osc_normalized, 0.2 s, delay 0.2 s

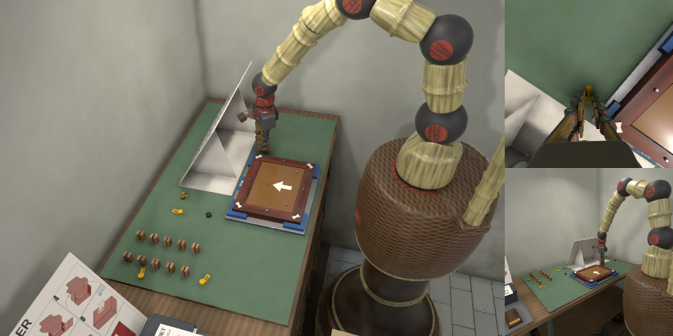R 481 -304 33, 2 -6 -100, -31 95 -6, 14. Base. Camera 576 845 1035, -3 -72 -69, -100 7 -3

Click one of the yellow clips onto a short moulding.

[-0.120, 0.070, 0.140, -0.001, -0.006, 0.028, 1.00, 0.000, 0.000, 0.000]
